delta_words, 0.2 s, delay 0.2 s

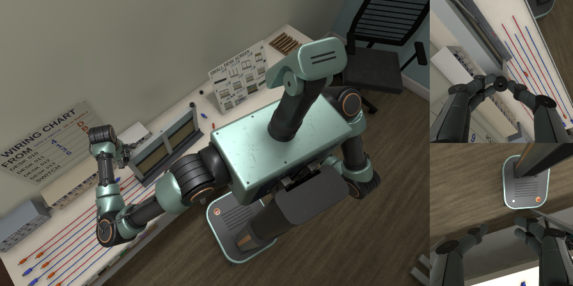R 351 1187 479, -1 100 -6, -89 -4 -46, 45, tips 0 -31 145, 12 30 146, -12 30 146. L -390 977 397, 0 100 3, 12 3 -99, 18, tips 0 18 146, 12 -17 147, -12 -17 147. Base. Camera 1271, 0 90 44, 100 0 0

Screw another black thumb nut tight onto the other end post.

R right 0 open 1t500500500i500500500m500500500 L left 2 near 1 cw 48 close 15t500495498i500503499m500504499
